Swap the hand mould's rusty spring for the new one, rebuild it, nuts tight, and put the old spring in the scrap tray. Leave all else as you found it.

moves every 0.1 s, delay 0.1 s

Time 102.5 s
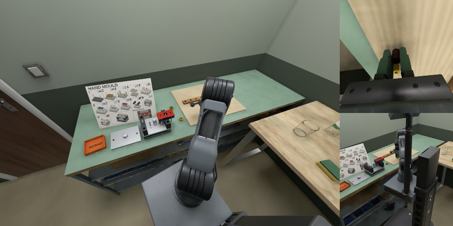C548 R560662396500600500467500594017e538562331 E472548

R499507500
R500510500
R500509500
R500508500
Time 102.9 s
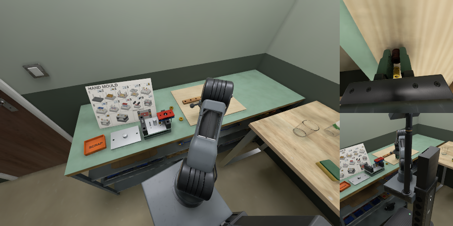C548 R560665396500600500467500594017e538564332 E472548

R500507500500501500500
hold
R500502500
hold
hold
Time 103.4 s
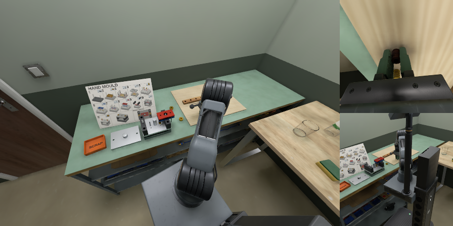C548 R560667396500600500468500595017e539565333 E472548

R500502500500500500517
hold
hold
hold
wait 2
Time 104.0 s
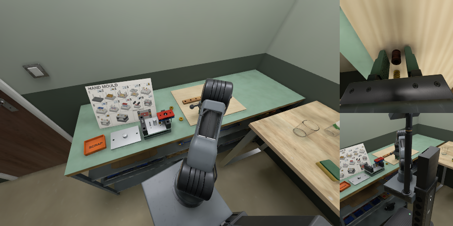C548 R560667396500600500468500595034e539565333 E472548

R500496500
R501490500
R507482501
R518474503
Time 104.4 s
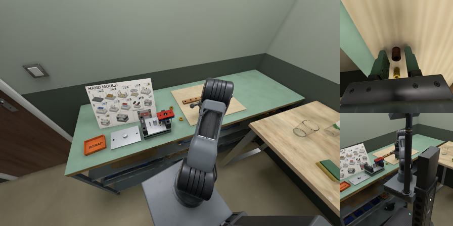C548 R560664396500600500468500595034e538564333 E472548

R528476505
R534487506
R529499505
R517507503
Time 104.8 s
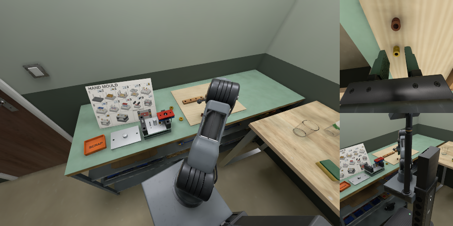C548 R573656398500600500468500595034e543564331 E472548

R506509501
R501505501
hold
hold
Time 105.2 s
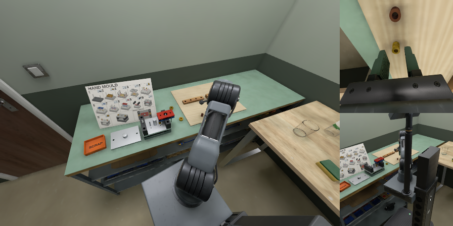C548 R576659399500600500468500595034e545567332 E472548

R500503499
R501507499
R501513499
R501516500
R501514500
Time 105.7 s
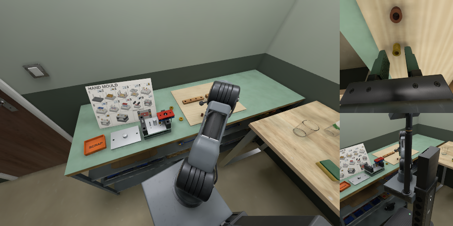C548 R576662399500600500468500595034e546568333 E472548

R500509500
hold
R500502500
hold
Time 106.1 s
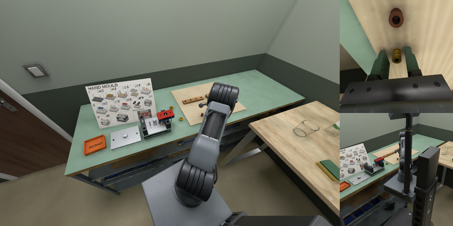C548 R576666399500600500468500595034e546570334 E472548

R500500500500499500478
hold
hold
hold
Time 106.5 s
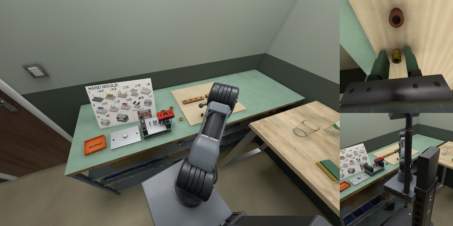C548 R576667399500600500467500594029e546570334 E472548

hold
hold
hold
R500500500500500500494
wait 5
R499494499
R498486499
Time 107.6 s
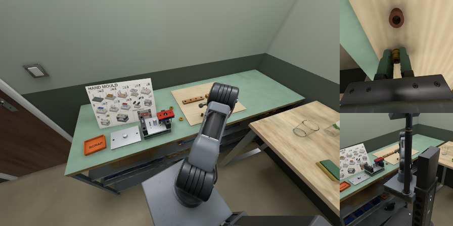C548 R576667399500600500467500594017e546570334 E472548

R492474498
R485466496
R477465493
R471469491
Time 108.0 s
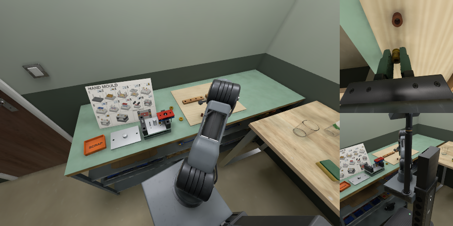C548 R572656397500600500467500594017e543564330 E472548

R465473490
R459476488
R453478486
R449481485
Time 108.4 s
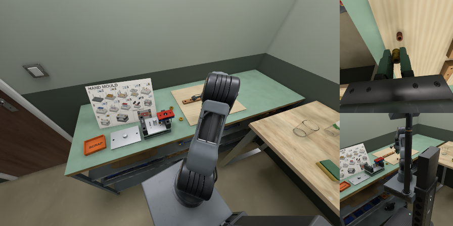C548 R560645394500600500467500594017e534553322 E472548

R447484484
R446486484
R445488484
R444491484
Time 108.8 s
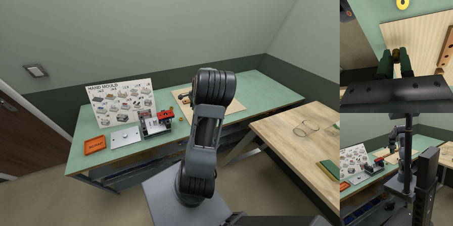C548 R534636386500600500467500594017e524545313 E472548

R444492484
R445493483
R444494483
R444495484
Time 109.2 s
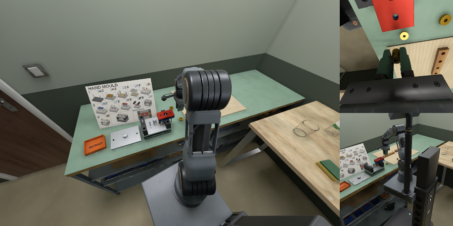C548 R509632379500600500467500594017e516541305 E472548

R444496484
R445498484
R448501485
R451504486499500500500
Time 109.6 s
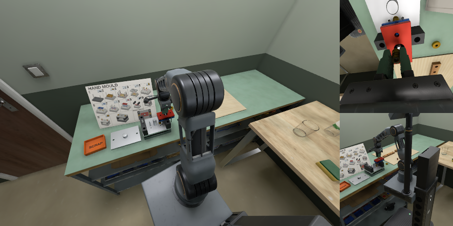C548 R485630372500600500467500594017e509540301 E472548

R457509488
R464514490
R476516494
R488514497
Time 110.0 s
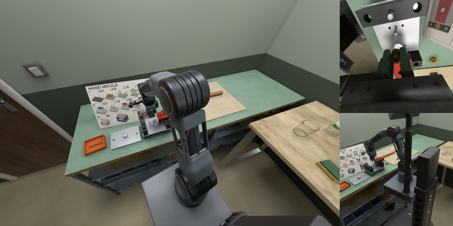C548 R466634366501600500467501594017e503542303 E472548

R497508499
hold
hold
hold
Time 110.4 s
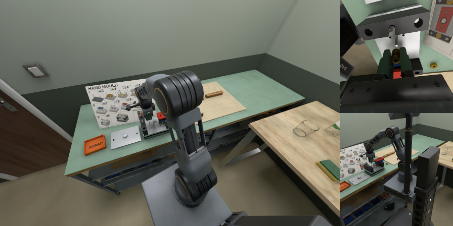C548 R463638365500600500467500594017e501543305 E472548

R500505500
R500511500
R500513500
R500512500
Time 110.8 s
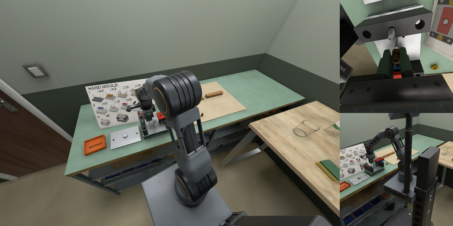C548 R463641365500600500467500594017e500544306 E472548

R500510500
R500508500
R500504500500501500500
hold
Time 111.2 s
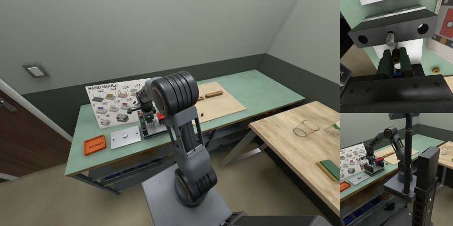C548 R463645365500600499467501594017e499545308 E472548

hold
hold
R500505500
R500510500
R500514500
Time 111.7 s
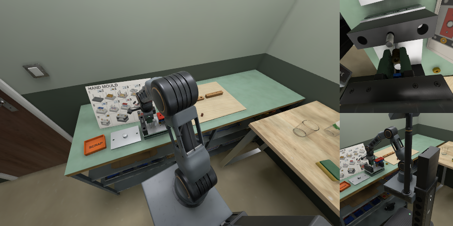C548 R463646366500600500468500595017e498545308 E472548

R500516500
R500516500
R500514500
R501510500
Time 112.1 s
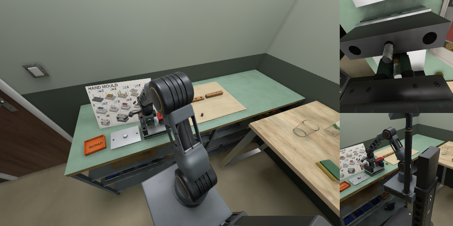C548 R463653365500600499468501595017e496548311 E472548

R501507500
R500504500
hold
hold
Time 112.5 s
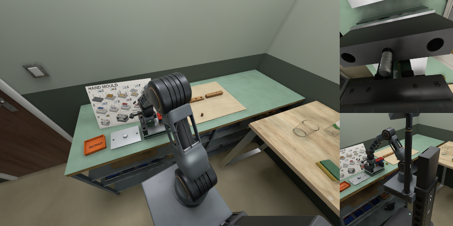C548 R463656366500600500468500595017e496549313 E472548

R500502500500500500517
hold
hold
hold
hold
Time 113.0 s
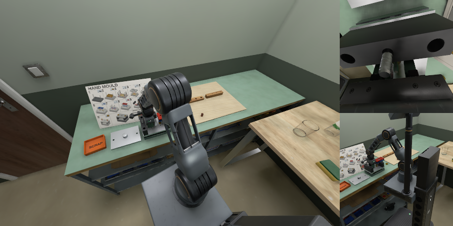C548 R463656366500600500468500595031e496549313 E472548

hold
R500498500
R500492500
R500482500
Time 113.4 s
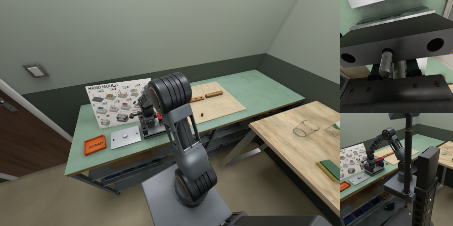C548 R463656366500600500468500595034e496549313 E472548

R500471500
R500466500
R500465500
R506470503
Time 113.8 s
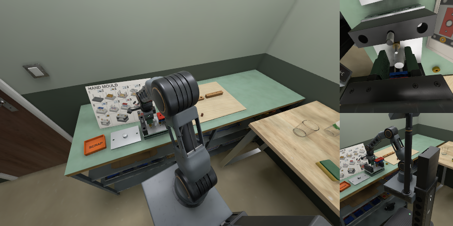C548 R463643366500600500468500595034e499545307 E472548

R517476506
R530482510500500500540
R541487515500499500540
R544493516500499500540
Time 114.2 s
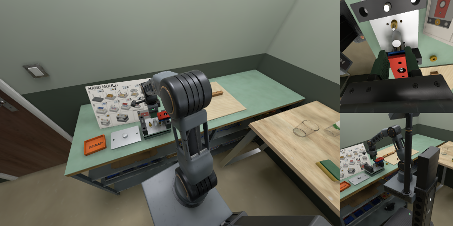C548 R470633368500600500468500595034e505542303 E472548

R541499514500500500540
R530505510500500499532
R516509506500500499500
R507509502
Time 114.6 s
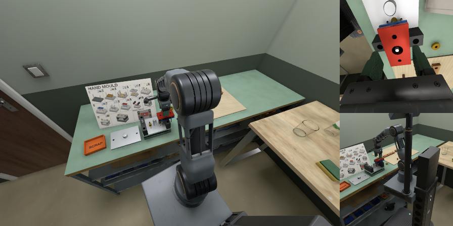C548 R487632374500600500467500594061e510541304 E472548

hold
hold
hold
R499505501
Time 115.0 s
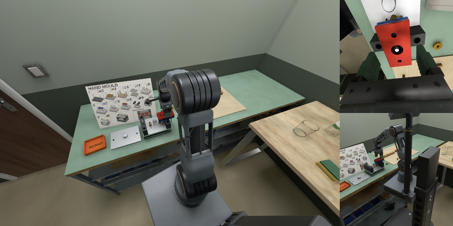C548 R489634374500600500467500594075e510541305 E472548

R500511501
R500517501
R500520500
R500518500
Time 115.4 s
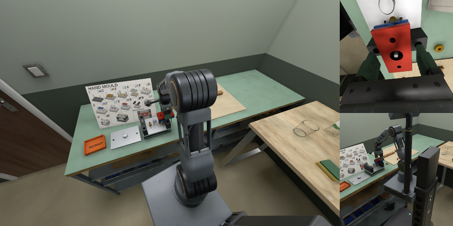C548 R489640375500600500467500594075e509543307 E472548

R500513500
R500506500
hold
hold
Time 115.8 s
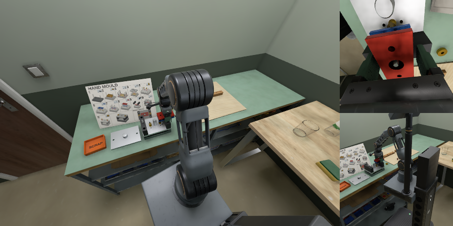C548 R489645375500600500467500594075e508544310 E472548

R500500500500500500473
hold
hold
hold
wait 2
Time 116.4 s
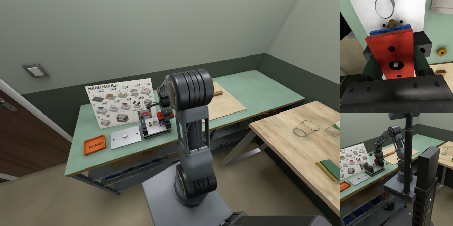C548 R489645375500600500467500594058e508544310 E472548

hold
hold
R500494500
R500487500
R500477500
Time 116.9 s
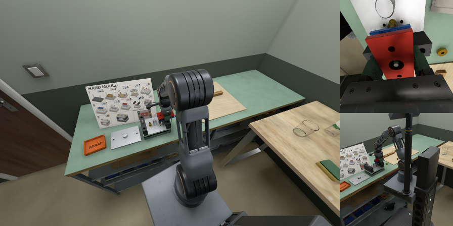C548 R489644374500600500467500594058e509544309 E472548

R499470500
R497470499
R494475498
R486485495
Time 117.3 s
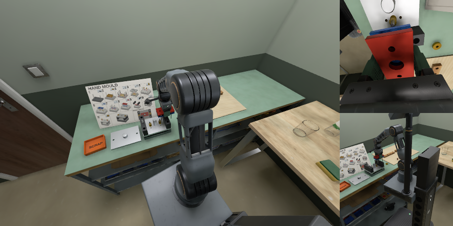C548 R489634375500600500467500594058e510541304 E472548

R478494492
R472498491
R470500490
R474506491
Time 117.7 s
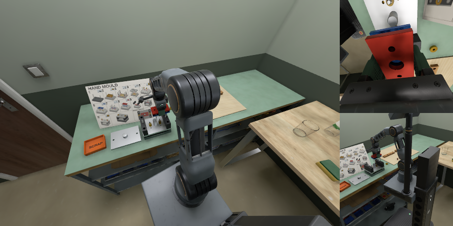C548 R480629371500600500467500594058e508541302 E472548

R481512493
R490521496
R497525498
R500522499
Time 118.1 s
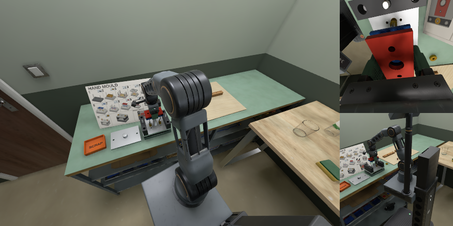C548 R471633369500600500467500594058e504542304 E472548

R501515500
R501507500
hold
R500499500
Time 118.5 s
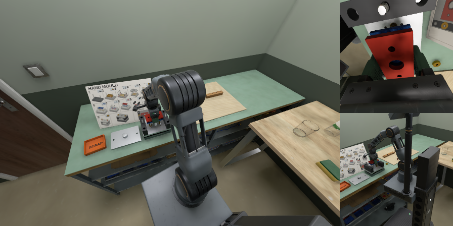C548 R471642368500600500467500594058e503544307 E472548

hold
R500500500
R500503499
R500506499
R500508500
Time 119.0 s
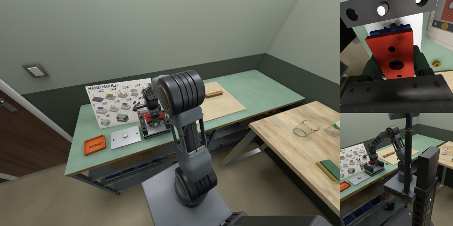C548 R471643368500600500467500594058e502544307 E472548

R500507500
R500504500
hold
hold
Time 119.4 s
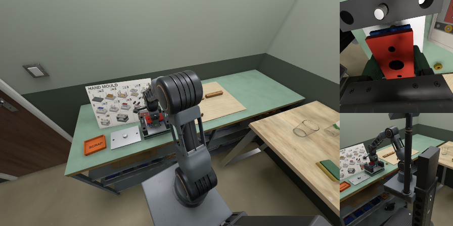C548 R471647368500600500467500594058e501545309 E472548

hold
R500502500
R500506500
R500509500
R501510500
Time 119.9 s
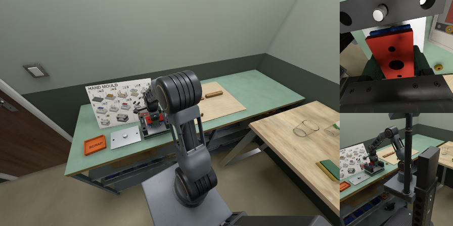C548 R471648368500600500467500594058e501545310 E472548

R501508500
R500505500
hold
hold
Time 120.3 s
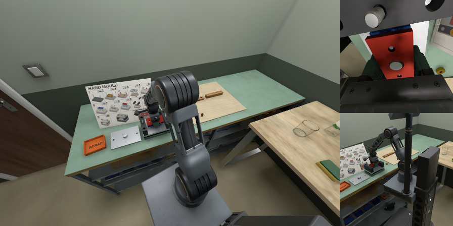C548 R471652368500600500467500594058e500547312 E472548

R500501500500500500516
hold
hold
hold
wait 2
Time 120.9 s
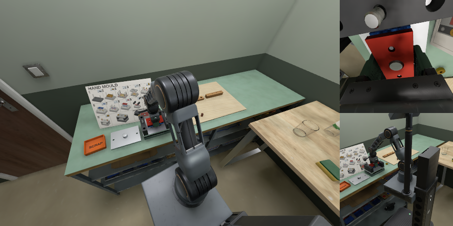C548 R471652368500600500467500594068e500547312 E472548

R500499500
R500494500
R500487500
R500476500
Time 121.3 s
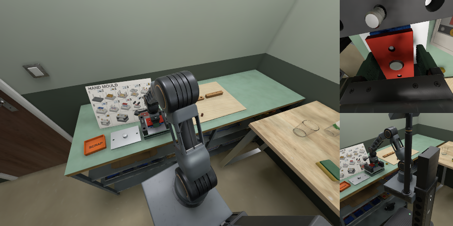C548 R471651368500600500467500594074e500546311 E472548

R499467500500501500500
R494468498500505500500
R487473495500511500472
R474481491500523500500
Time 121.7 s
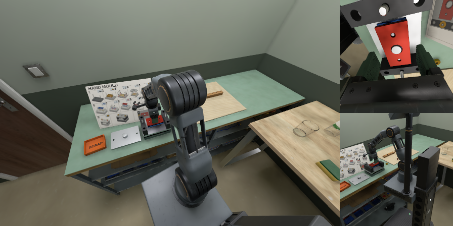C548 R470639368500600500470500596074e503543305 E472548

R463488487499534500500
R455494484499540500500
R451499483500544499500
R449504482500546499500
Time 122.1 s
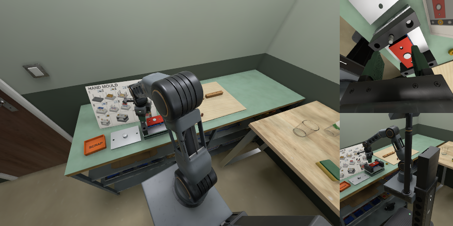C548 R455633363500600500516500599053e499543302 E472548

R449509482500546500500
R453516483500543501500
R460523486500537501500
R468530489500529501500
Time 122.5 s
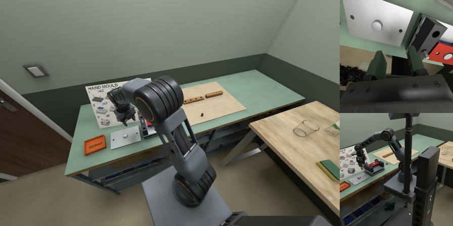C548 R433636355501600500575499566046e488547304 E472548

R477535492500521500500
R486537495500514500500
R491536497500509501500
R496527499
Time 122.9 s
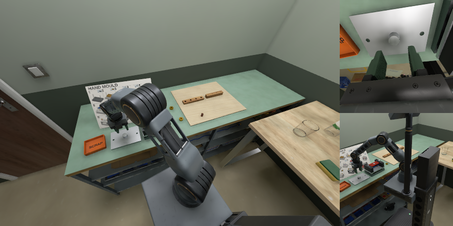C548 R422651351501600500593499537046e478555308 E472548

R499516500
R501507500500500500500
R501503500
hold
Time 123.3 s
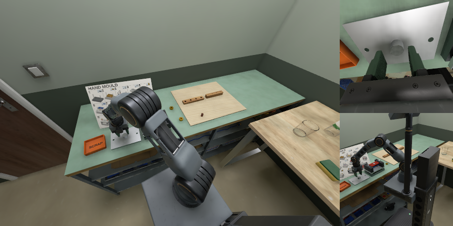C548 R421659351500600500594500533046e474559310 E472548

R500500500
R500500500
R500504500
R500508500
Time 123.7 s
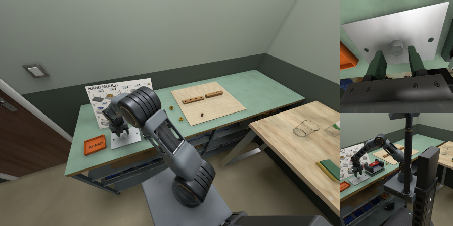C548 R421660351500600500594500533046e474559310 E472548

R500514500
R501518500
R501516500
R500510500
